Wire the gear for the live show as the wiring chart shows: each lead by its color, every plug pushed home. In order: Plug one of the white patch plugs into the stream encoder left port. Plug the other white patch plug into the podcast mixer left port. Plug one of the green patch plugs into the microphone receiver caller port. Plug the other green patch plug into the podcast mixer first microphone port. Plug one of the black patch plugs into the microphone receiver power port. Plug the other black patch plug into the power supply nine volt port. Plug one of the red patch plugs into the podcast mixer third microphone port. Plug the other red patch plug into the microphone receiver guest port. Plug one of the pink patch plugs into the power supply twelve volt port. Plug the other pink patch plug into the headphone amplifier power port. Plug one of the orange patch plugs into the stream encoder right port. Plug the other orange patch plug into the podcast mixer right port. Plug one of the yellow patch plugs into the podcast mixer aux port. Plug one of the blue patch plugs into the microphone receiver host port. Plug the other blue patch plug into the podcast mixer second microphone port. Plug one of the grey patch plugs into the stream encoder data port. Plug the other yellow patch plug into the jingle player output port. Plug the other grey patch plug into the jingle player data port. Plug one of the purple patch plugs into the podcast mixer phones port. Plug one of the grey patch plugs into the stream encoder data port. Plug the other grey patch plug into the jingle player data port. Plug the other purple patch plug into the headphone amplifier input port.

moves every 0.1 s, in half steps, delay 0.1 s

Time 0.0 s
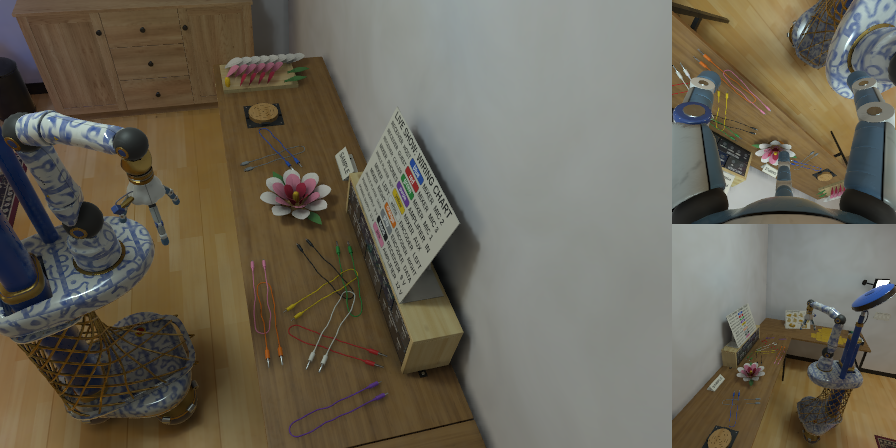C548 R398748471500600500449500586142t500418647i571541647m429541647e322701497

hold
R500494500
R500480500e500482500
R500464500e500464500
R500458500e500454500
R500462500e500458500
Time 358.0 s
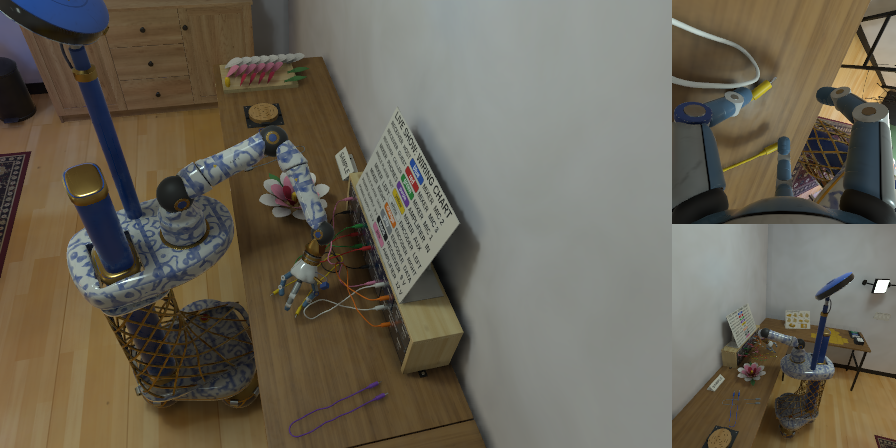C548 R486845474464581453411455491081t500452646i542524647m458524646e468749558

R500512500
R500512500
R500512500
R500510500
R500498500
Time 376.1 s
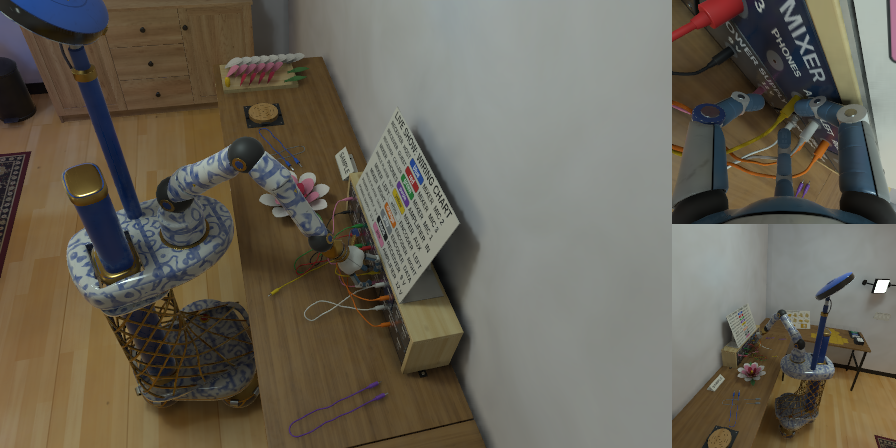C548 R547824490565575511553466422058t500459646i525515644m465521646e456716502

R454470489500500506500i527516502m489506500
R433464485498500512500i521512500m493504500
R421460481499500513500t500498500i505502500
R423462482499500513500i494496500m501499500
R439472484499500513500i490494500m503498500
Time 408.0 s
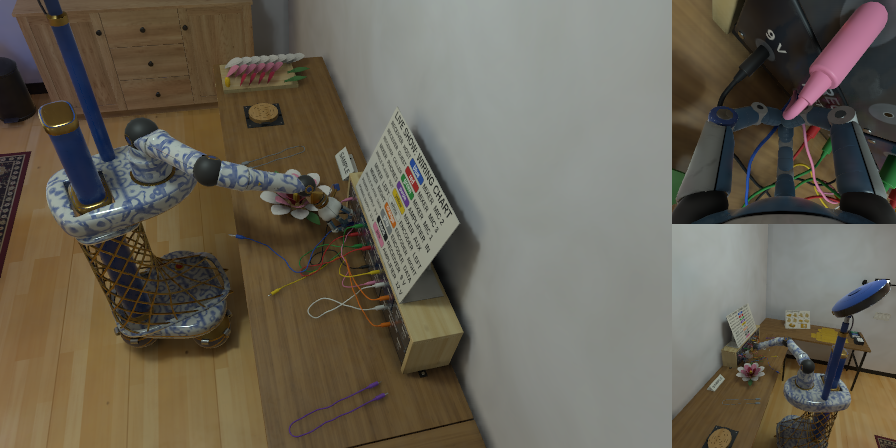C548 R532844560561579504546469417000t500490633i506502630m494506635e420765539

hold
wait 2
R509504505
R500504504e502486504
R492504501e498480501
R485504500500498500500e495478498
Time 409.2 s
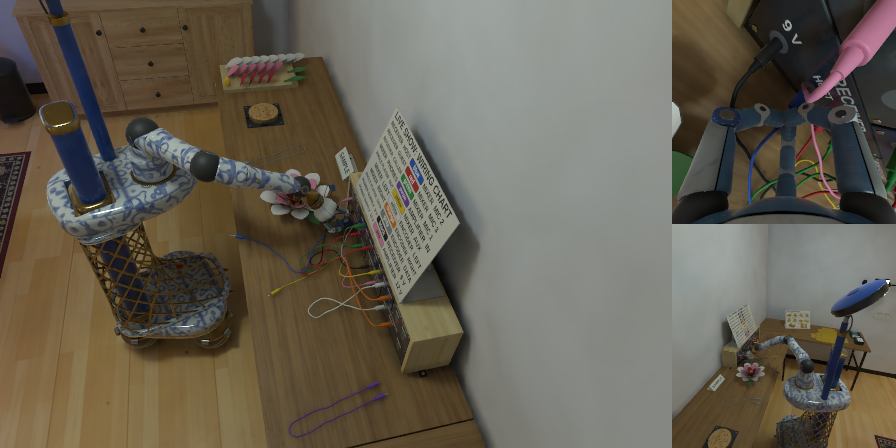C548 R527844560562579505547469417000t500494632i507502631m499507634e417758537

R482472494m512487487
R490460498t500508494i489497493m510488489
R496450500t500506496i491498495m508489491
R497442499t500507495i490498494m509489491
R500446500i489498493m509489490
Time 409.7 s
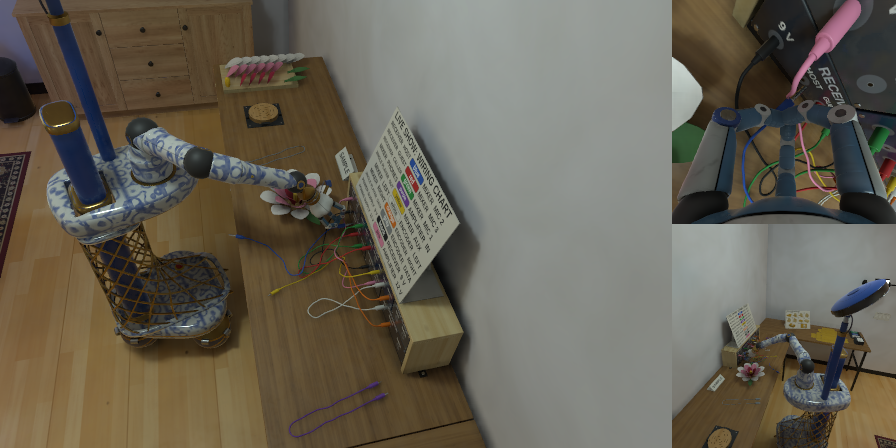C548 R524835559561579505547469417000t500494632i508501632m499506634e414752535

R503454501t500508494m510489489
R501472502t500509494i488497492m509489489
R500490500t500509493i487497491m510489488
Ri487496491
R500500500t500510493i486495490m512490487
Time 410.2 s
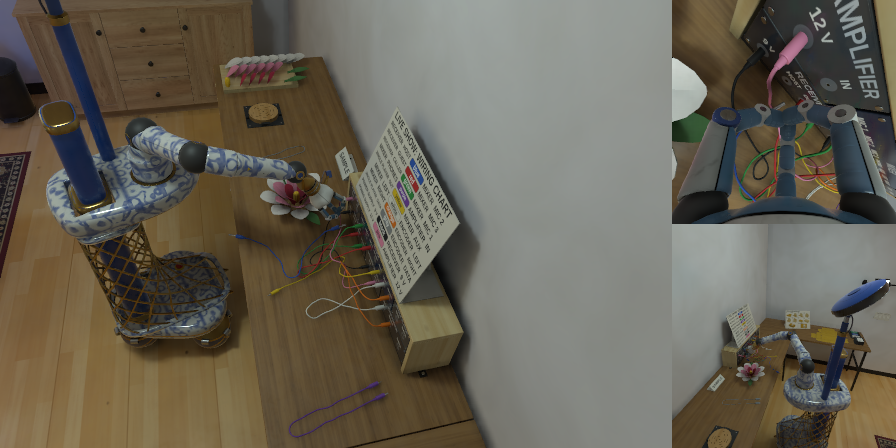C548 R524828559561579505547469417000t500494632i508501631m499506633e413749535

R489500494501498502500t500505495i491498493m506493490
R471504484499494503500t500492499i503506498m492501496
R453508472500490504500t500480501i515512501m479508499
R441512464500488506500t500479501i517514502m477509501
R444512465500488506500t500485501m483507503
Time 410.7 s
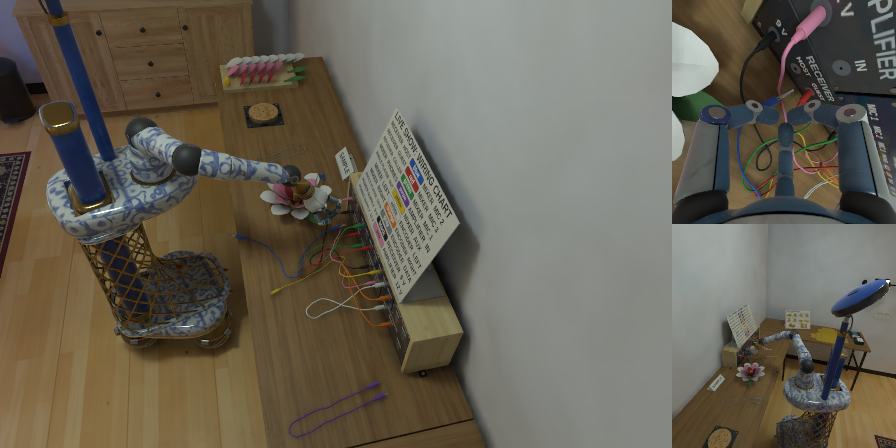C548 R515829554558581508552470420027t500477633i519510631m483511631e406748529

R456510473499490507500i506505501
R477504486
R491502495i500500501m499500500
Rt500501500
Rm501500500
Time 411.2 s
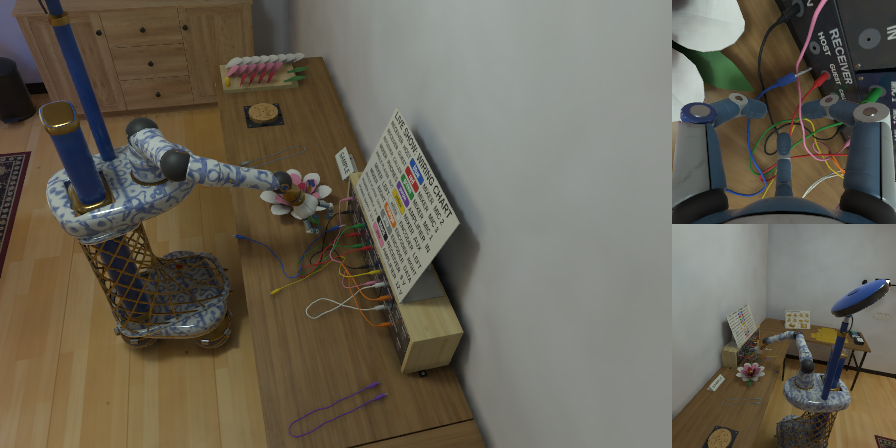C548 R509831550556582510557471423041t500471633i525515633m475514633e401749525

hold
hold
Ri500499500
hold
R498500501
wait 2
R505508502501500493500t500501500i498499500m501499500
R510516504503502486500i499500500
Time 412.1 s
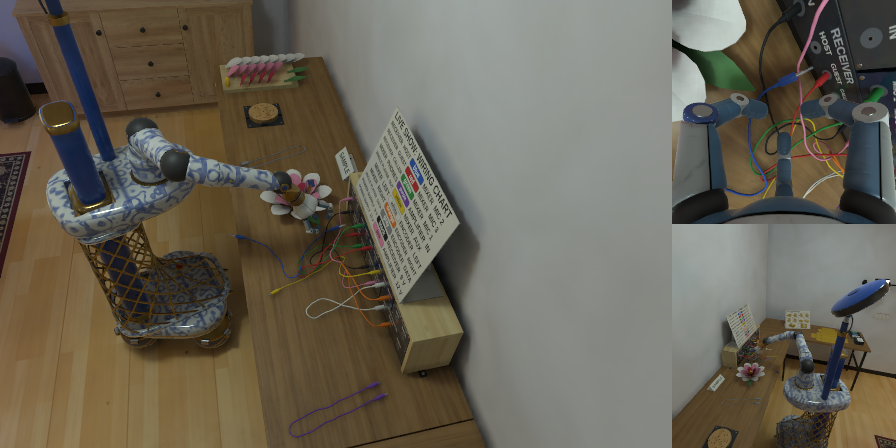C548 R509831551557582511556471423039t500472633i524514633m476514633e401749525

R516524506503502477500t500503499i495498498m505497498
R517532510505502470500t500502500i498499500m502499500e500518494
R515538515506500467500t500501500i498499499m502499499
R514534513507500469500t500505498i494496497m506496497e471608456
R516522506506502474500t500500501i500499500m500500501e475596467
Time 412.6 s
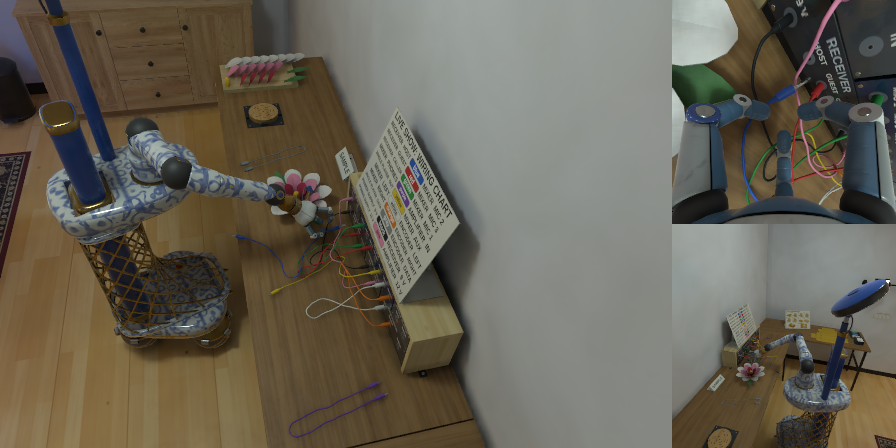C548 R514839554574565513548462421031t500475632i520512631m480511631e399761521

R512514504505502481500t500503499i495497498m504497498e487562484
R506508504502502488500t500506498i491495496m509495496e495532493
Rt500500501i501501502m499501501e497512497
hold
hold
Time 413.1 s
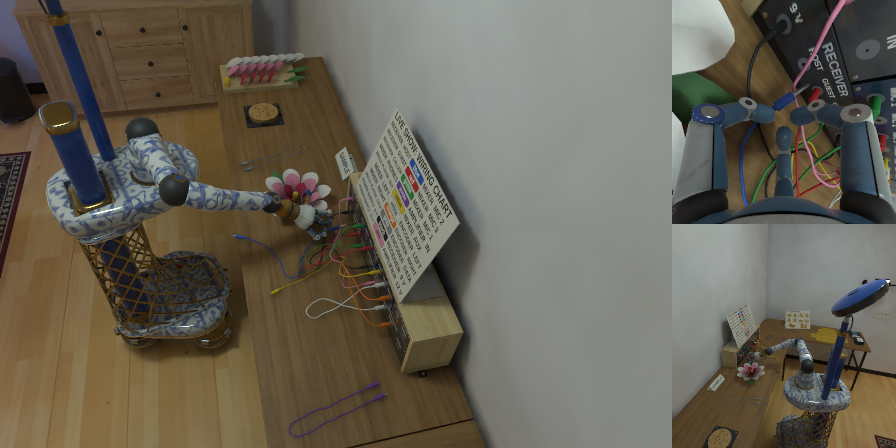C548 R515841554580558514543460419026t500478632i518510632m482510632e398768519

Rt500497502i503502501
Rt500498502i501500500m500500501
R502496499499498507500i499500500
R504490498498498516500i499500500
R510490502497502523500
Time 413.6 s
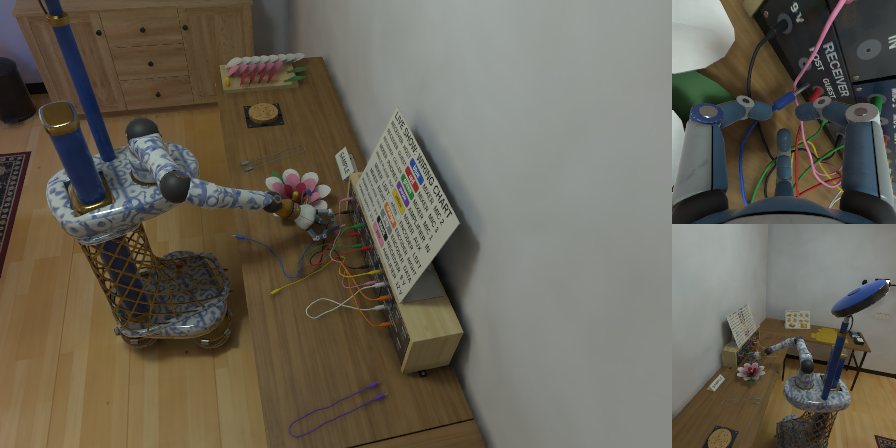C548 R515840554577562514546462420029t500476634i519511633m481511633e401760522

R514500507495502528500t500501500
R519490503494504522500t500501499e581384631
R518478497t500501499e545432585
Re517474534
hold
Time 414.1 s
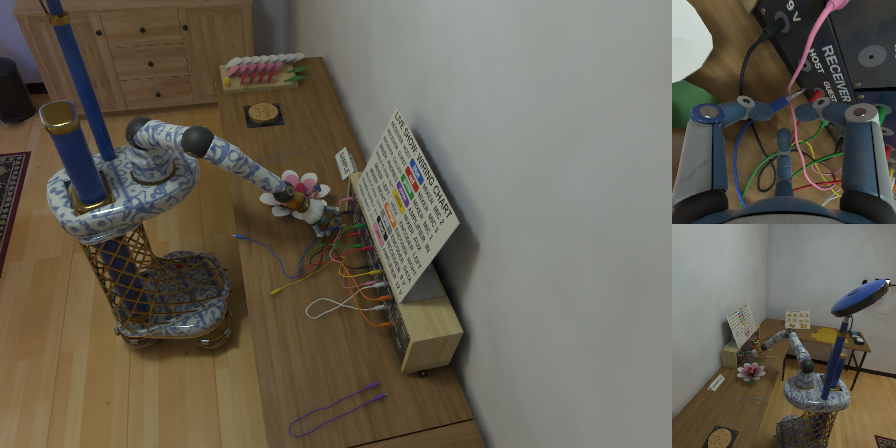C548 R519838554568572511549466420028t500478633i519511633m481511633e415739543

hold
hold
hold
R509502501498504505500e496524480
R512502504496504512500e490546461
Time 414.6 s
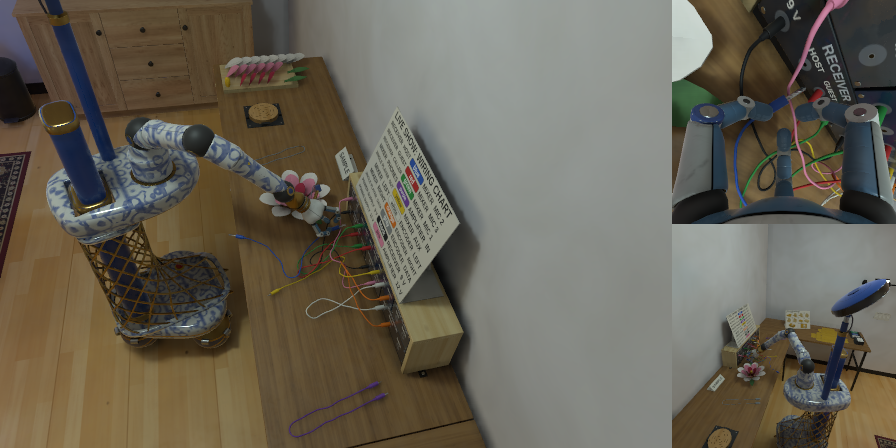C548 R520838554567573509548466419028t500478633i519511633m481511633e415741542

R513504505499502518500
R515504505500502520500
R515514505499502513500
R512520504499502507500
R510524502
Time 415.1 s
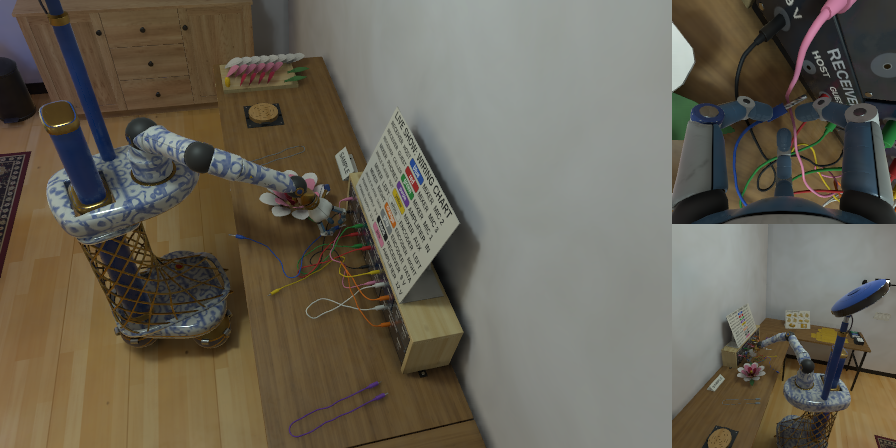C548 R523842555557582507551471419028t500478633i519511633m481511633e416752538

R507522501499500503500
R507524501
R507520501
R504512500
hold
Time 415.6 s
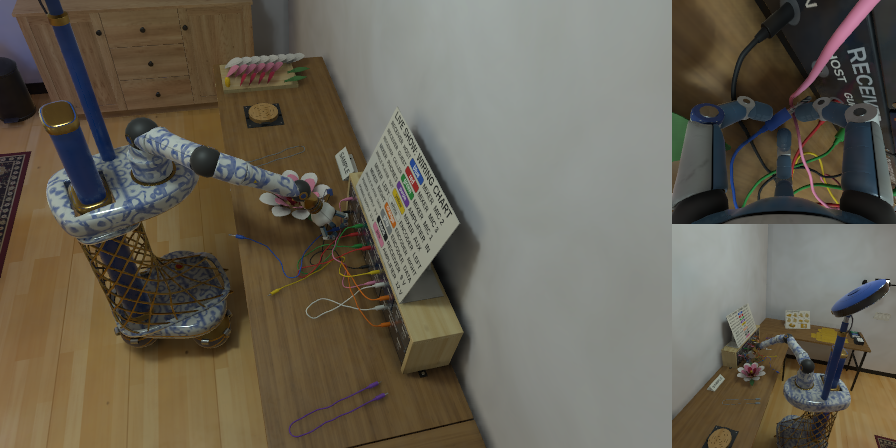C548 R525847556556583506551472419028t500478633i519511633m481511633e419756540

R500500500
hold
Rt500503500i498498500m503498500
Rt500505500i496497500m505497500
Rt500505500i496497500
